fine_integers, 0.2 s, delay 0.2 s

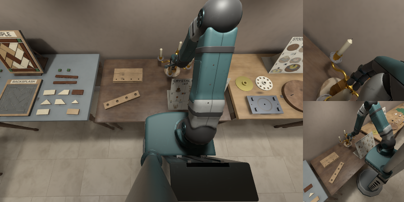R 568 15 251, 5 -1 -100, 100 1 5, 35, tips 16 22 125, 24 71 125, 7 72 126. Base. Head 0 69. Camera -4 173 988, 36 0 -93, 0 -100 0
56823,1460,25138,21769,22062,416,3469,1553,2191,12457,2408,7129,12540,677,7191,12566,0,0,0,-4,11998

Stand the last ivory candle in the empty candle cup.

56763,-1282,29978,21672,20775,1740,3489,1560,2202,12458,2405,7137,12538,675,7226,12557,13,0,-1,-4,11980
